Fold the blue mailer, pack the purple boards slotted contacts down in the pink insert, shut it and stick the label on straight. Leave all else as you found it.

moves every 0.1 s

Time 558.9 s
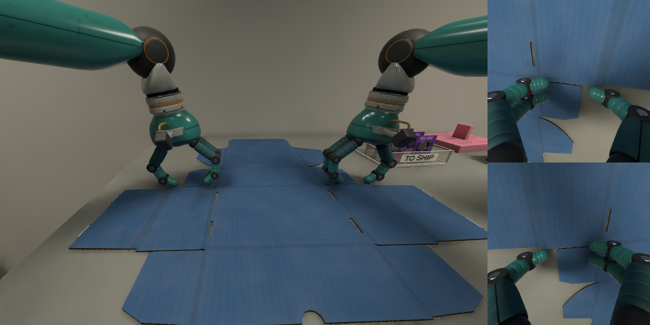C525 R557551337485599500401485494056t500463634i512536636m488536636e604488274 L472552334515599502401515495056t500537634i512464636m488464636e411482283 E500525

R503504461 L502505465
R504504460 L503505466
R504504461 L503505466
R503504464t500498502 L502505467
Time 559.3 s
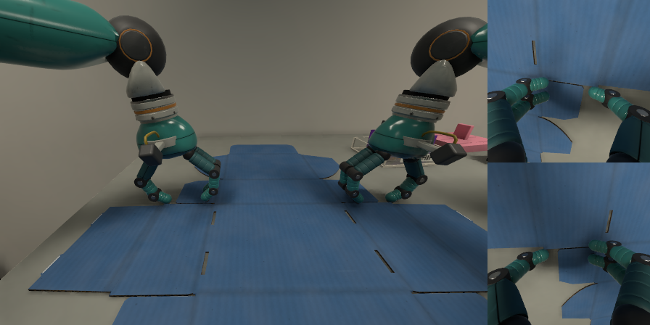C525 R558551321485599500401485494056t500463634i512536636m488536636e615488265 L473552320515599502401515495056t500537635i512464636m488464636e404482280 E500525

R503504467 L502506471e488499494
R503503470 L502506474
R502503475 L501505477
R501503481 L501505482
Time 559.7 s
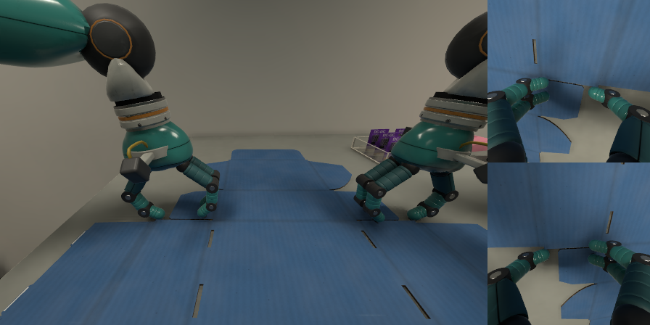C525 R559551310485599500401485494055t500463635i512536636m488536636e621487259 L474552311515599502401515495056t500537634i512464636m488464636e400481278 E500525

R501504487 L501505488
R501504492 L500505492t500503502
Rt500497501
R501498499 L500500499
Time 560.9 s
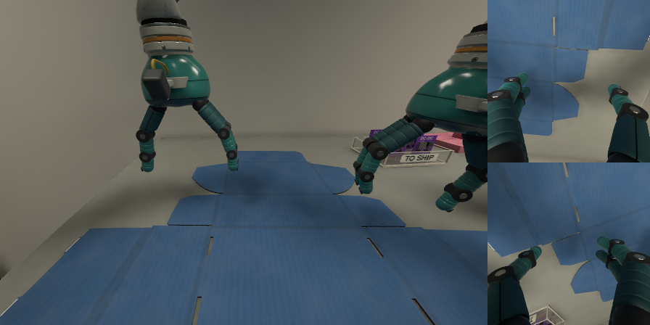C525 R553535305485599506406484530085t500449645i512551646m488551646e624479258 L478532321504600500400504499123t500571646i512431647m488431647e410470284 E500525

R477495488500519500500 L509489525500502505500t500502499
R477496487501519500500 L505492517501501503500t500501500
R477496487501519501500 L502497507
R477496487500519501500 L500500501500500501500
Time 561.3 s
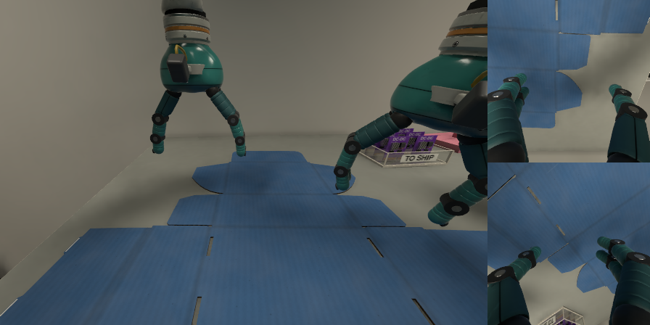C525 R545533300486598510417483552085t500448645i512551646m488551646e620481261 L480529327500600500400500501126t500572646i512429647m488429647e418468287 E500525

R477496487500519500500 Lt500499500
R477496487500519500500
R477496487500519501500 L500502500
R477496487500519501500
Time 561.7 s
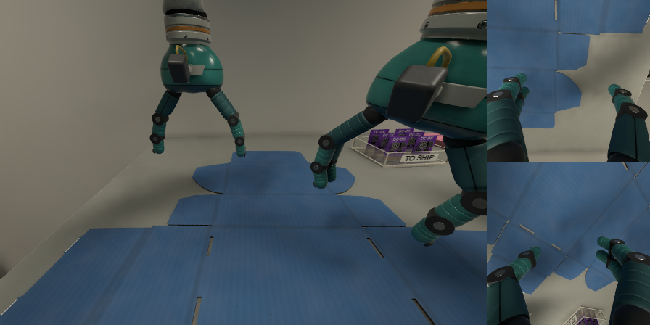C525 R533531294489598514438482576085t500448645i512551646m488551646e613483268 L480529327499600500400499501125t500571646i512429647m488429647e419468287 E500525

R477496487500519500500
R477496487500519500500
R477496488501519500500
R476496487501519500500e471501518
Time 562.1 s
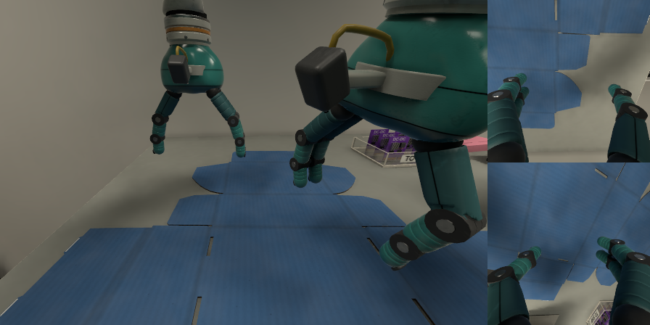C525 R523529288494598518462481591085t500448645i512551646m488551646e602485276 L480529327499600500400499501125t500571646i512429647m488429647e419468287 E500525

R477496487500519501500e471497517 L500500500
R477495488500519501500e471488517
R477495487500518501500e470478517
R479496488500517500500e472479513
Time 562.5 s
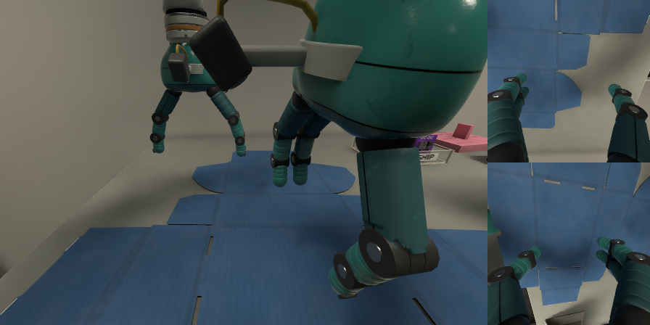C525 R514527283497598519486481597085t500448645i512551646m488551646e589479284 L480529327499600500400499501125t500571646i512429647m488429647e419468287 E500525

R483497491500514500500e476486509
R489498494500509501500e485490506
R495500497e494496503
R499500500500501500500
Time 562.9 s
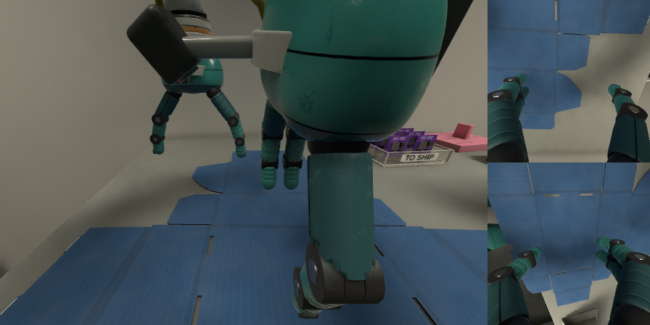C525 R509526280500598519501481598085t500448645i512551646m488551646e581475287 L480529327499600499400499501125t500571646i512429647m488429647e419468287 E500525

hold
hold
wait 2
L500501501
hold
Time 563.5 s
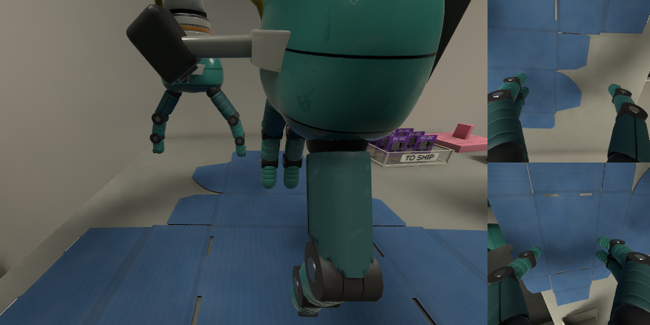C525 R509526280500598519501481598085t500448645i512551646m488551646e581475287 L480529327499600500400499501125t500571646i512429647m488429647e419468287 E500525

L500501500
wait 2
B499499500
B492495500
B479489499
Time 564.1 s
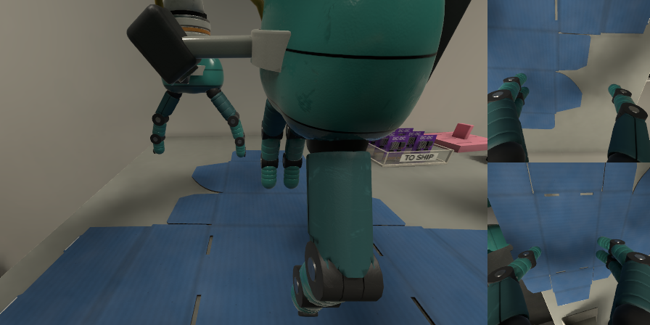C525 R509526280500598519501481598085t500448645i512551646m488551646e582474286 L480529327500600499400500501125t500571646i512429647m488429647e419468286 E500525

B466482499
B457476499
B454474498
B458477498
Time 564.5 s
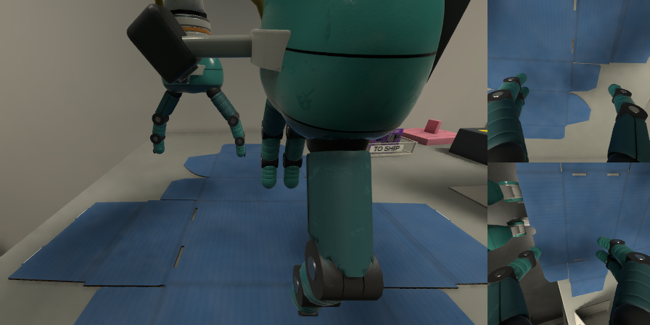C525 R509526280500598519501481598085t500448645i512551646m488551646e581475287 L480529328499600500400499501125t500571646i512429647m488429647e419468287 E500525

B467482499
B480489500
B493496500
hold
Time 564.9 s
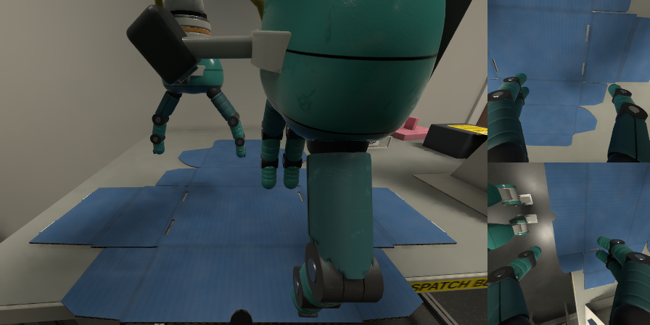C525 R509526280500598520501480598085t500448645i512551646m488551646e581475288 L480529328499600500400499501125t500571646i512429647m488429647e418468288 E500525

hold
R500500500
hold
hold
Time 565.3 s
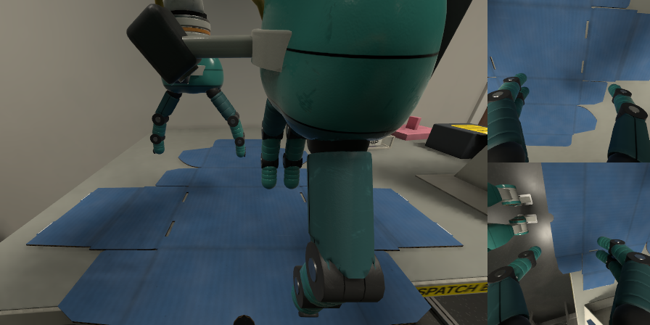C525 R509526280500598519501481598085t500448645i512551646m488551646e581475287 L480529328499600500400499501125t500571646i512429647m488429647e419468287 E500525

hold
hold
hold
hold
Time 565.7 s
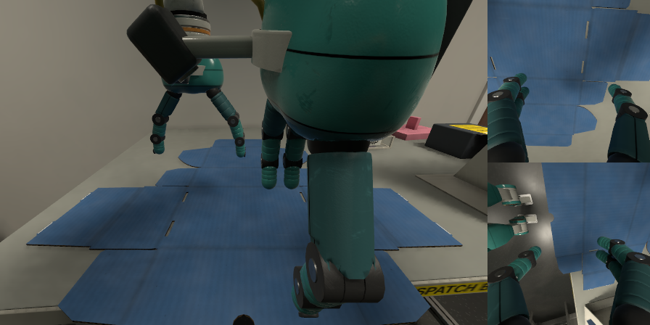C525 R509526280500598519501481598085t500448645i512551646m488551646e581475287 L480529328499600499400499501125t500571646i512429647m488429647e419468287 E500525

R500505500 L499518499
R500510501 L498537499
R500514501501500500500 L498542499
R500515502 L499535499501499499500
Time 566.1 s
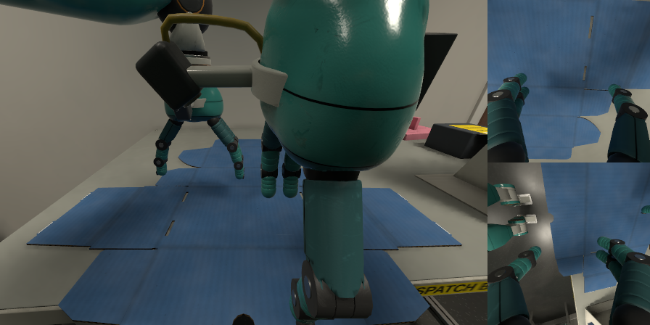C525 R509529280500598519501481598085t500448645i512551646m488551646e581477287 L479539327499600499400499501125t500571646i512429647m488429647e419475287 E500525

R500516501 L499525499
R500517501501499500500 L499515499
R500516501 L500510500
R500516501 L500510500
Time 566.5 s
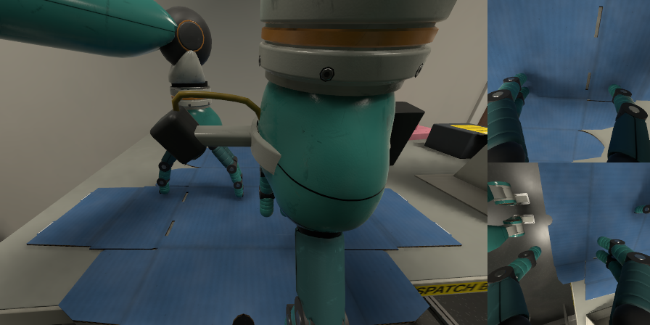C525 R509537281500598521500479598085t500448645i512551646m488551646e582482286 L479550327500600500400500500125t500571646i512429647m488429647e418480286 E500525

R500517501501500500500
R500516501 L500504500
R500514502
R500513502
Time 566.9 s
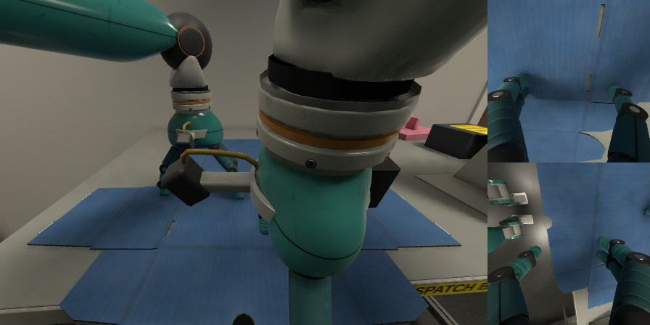C525 R509544282500598522500478598085t500448645i512551646m488551646e582486285 L479551327500600500400500500126t500572645i512429647m488429647e419480286 E500525

R501521502
R501528502 Li500500499m500500499
R500519502
hold
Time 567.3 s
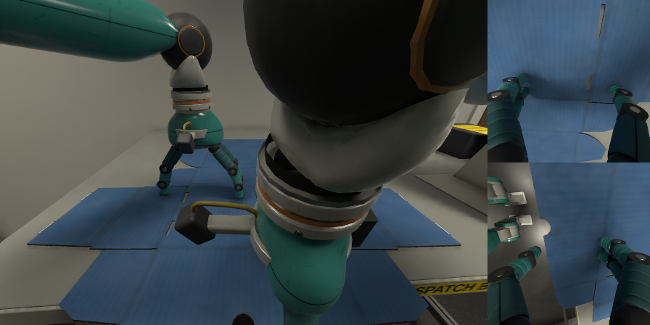C525 R509553282500597523500477597086t500448645i512552646m488552646e582491284 L479551327500600500400500500126t500573645i512429646m488429646e419480286 E500525

R500503500 Lt500499500
Ri500499501
R500502503m500499501
R500501513500500500500i500498501m500498501 L500505501i500500501m500500501
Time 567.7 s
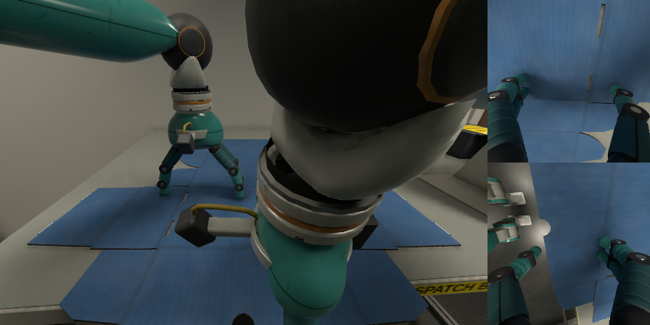C525 R509553282500597523500477597086t500449645i512551646m488551646e582491284 L479551327500600500400500500126t500573645i512429646m488429646e419480286 E500525

R500500522501500500500 L500508502t500498501
R500496520
R500492514t500502500i500507501m500508501e501489503
R500485509i500508500
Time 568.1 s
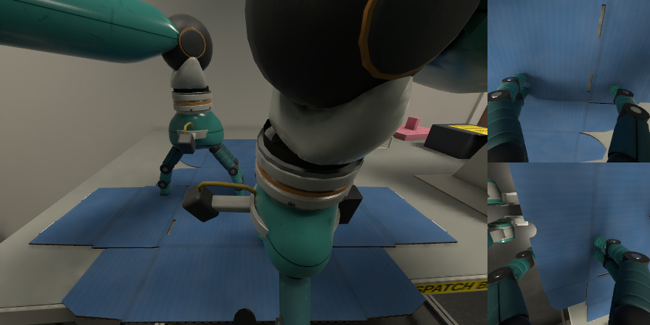C525 R509551288500597524500476597086t500444645i512547647m488547647e583489284 L479551328500600500400500499126t500574645i512429646m488429647e419480287 E500525

R500478506t500505501i500501500m500501500
R502476508498500500500t500512501i500494499m500494499 Lt500496502i500501501
R505477511495500500500t500521500i500487499m500488499
R509479515494500500500t500529498i500481498m500482498 Lt500496502i500502501m500501501
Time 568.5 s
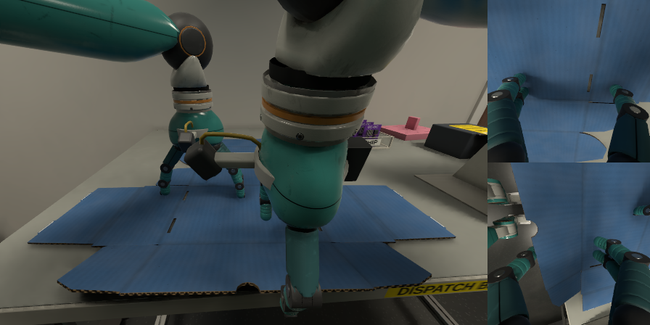C525 R510542290500598521500479598078t500449645i512543646m488543647e585483285 L479550328500600500400500499126t500573645i512427646m488429647e419480287 E500525

R513482518495500500500t500526498i500485499m500485499 Lt500496502i500503501
R517486521495501500500t500519498i500490499m500490499
R520490522494500500500t500510499i500496500m500496500 Lm500503501
R520493523494500500500t500506499i500498500m500498500 Lt500493502i500506502m500506502
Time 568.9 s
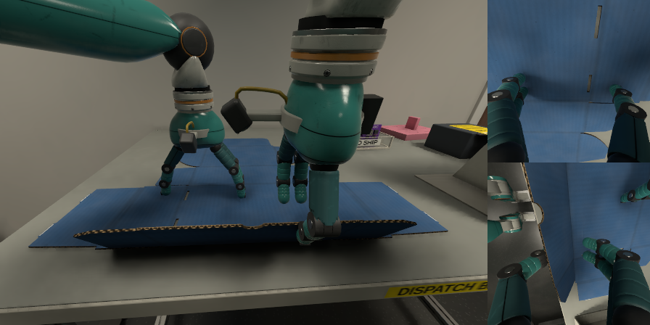C525 R517537297500599512500488599042t500470644i512528645m488529646e592479283 L479551328500600501400500499126t500573646i512427646m488428647e419480287 E500525

R519496524495500500500t500504499i500501500m500501500 Lt500489503i500509503m500509503
R512500524497500500500t500505499i500499500m500499500 Lt500488503
R504503523498500500500t500504499i500501500m500501500
R501506522t500505499i500499500m500499500 Lt500490503m500508502
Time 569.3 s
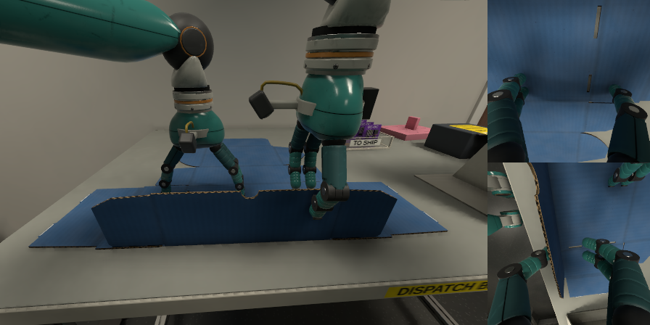C525 R522537306500600507500493600042t500470644i512528645m488529646e594478282 L479550328500600501400500499126t500572646i512428647m488429647e419480287 E500525

R500509521t500504499i500501500m500501500 Li500507502
R500511518t500505499i500499500m500499500 Lt500491503m500507502
R501511515t500506499i500498500m500498500 Li500506502m500506502
R501510513502500500500t500509498i500494494m500494495 Lt500492502
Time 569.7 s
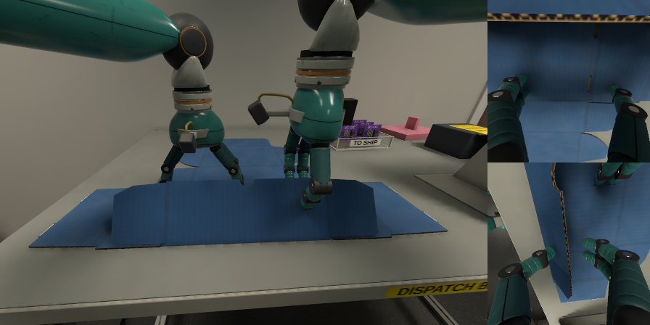C525 R522540313500600506500494600038t500473643i512528645m488528646e592480283 L479550328500600501400500499126t500572646i512429647m488429647e419480287 E500525

R501509511503500500500t500503499i500498495m500498496 Lt500493502i500505502m500505502
R501506509t500497501i500503497m500503497
R501504507502500499500t500493502i500509500m500508500 Lt500494502i500505501m500504501
R501499496501500499500t500490502i500510501m500510501 Li500504501
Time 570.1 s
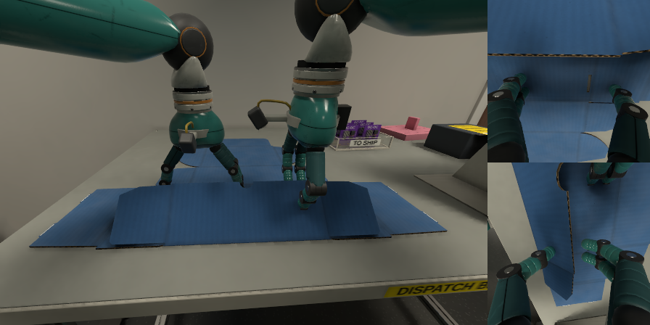C525 R522542316499600508500492600038t500471643i512526641m488527642e591481283 L479551328500600501400500499126t500572646i512429647m488429647e419480287 E500525

R501492483498500500500t500491502i500509501m500509501e506493498
R500487475497500500500t500494500i500505499m500505499e507491498
R500486473497500500500e506492498 L498507498t500495501
R501488483497500500500t500501499i500500499m500500499 L498496492501501500500i500503501m500503501
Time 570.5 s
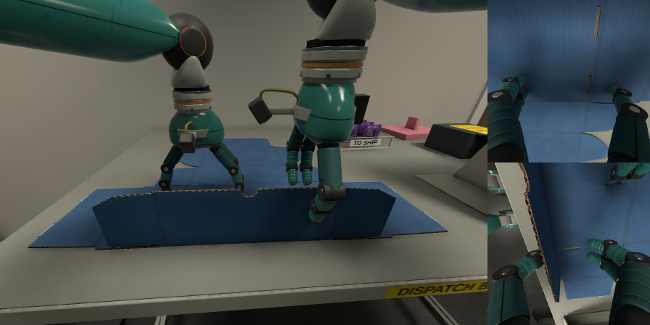C525 R522538307500600506500494600057t500461645i512535641m488536642e594478282 L479550328500600501400500499126t500572646i512429647m488429647e419480287 E500525

R501488495t500497497i500505502m500505501 L498486483503501500500t500496501e486487497
R501488500500495500500t500496496 L499486469505501500500
R502488499500489500500 L500495455505500500500t500504499i500498499m500498499
R502490499500485499500t500497498i500502500 L500503455504500500500
